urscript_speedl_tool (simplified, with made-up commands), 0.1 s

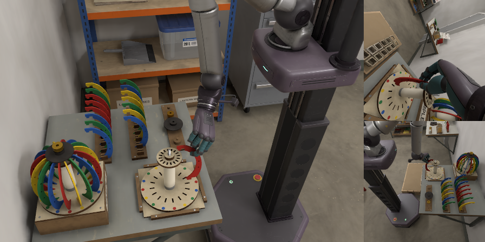R 53 814 752, -45 88 -18, 23 -8 -97, 0, tips 15 40 125, 23 55 126, 6 54 126, -9 38 59, -21 39 54. Base. Camera 991, 1 67 74, 100 -1 0

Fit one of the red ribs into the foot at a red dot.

speedl(in_tool([0.013, -0.008, 0.033, 0.00, 0.00, 0.00]), a=5)
rq_move(255)
set_thumb([0.000, 0.000, 0.000])
set_index([0.000, 0.000, 0.000])
set_middle([0.000, 0.000, 0.000])
set_ring([0.000, 0.000, 0.000])
set_little([0.000, 0.000, 0.000])
set_base([0.000, 0.000, 0.00])
